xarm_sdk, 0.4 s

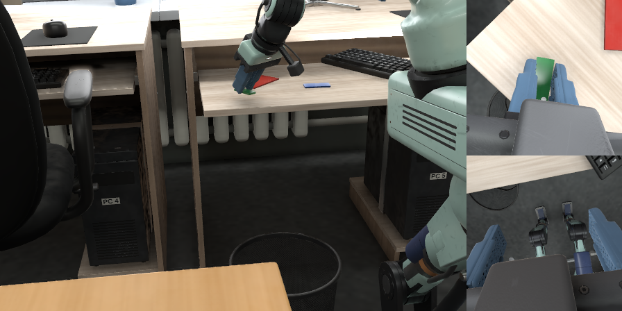R 430 7 868, 0 0 -100, 0 -100 0, 94. L 475 348 680, 47 33 -82, 57 -82 0, 19. Camera -742 484 1041, 91 -8 -40, -10 -99 -3
right.set_servo_cartesian([429.8, 6.6, 867.6, 180.0, 0.0, -0.1])
right.set_gripper_position(850)
left.set_servo_cartesian([475.0, 347.9, 680.3, 179.7, -35.1, 35.2])
left.set_gripper_position(172)

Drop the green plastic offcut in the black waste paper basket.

left.set_servo_cartesian([461.8, 339.5, 695.2, 179.9, -35.0, 35.2])
left.set_gripper_position(4)
